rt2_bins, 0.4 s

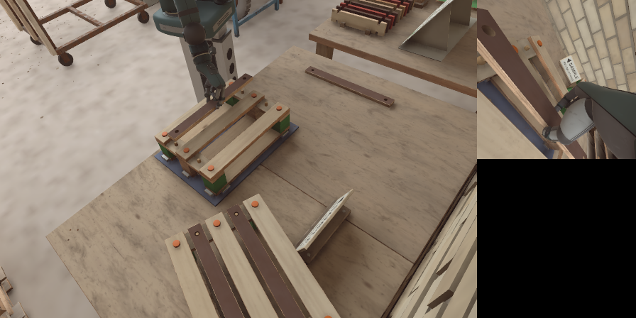R 479 389 1010, 35 -13 -93, 35 94 0, 21, tips 15 22 124, 15 71 125, 7 45 63. Base. Camera 1180 919 1738, -53 -35 -77, -43 90 -12

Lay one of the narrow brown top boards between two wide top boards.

0 135 122 118 125 129 125 240 128 128 128 128 128 128 128 128 128 128 128 128
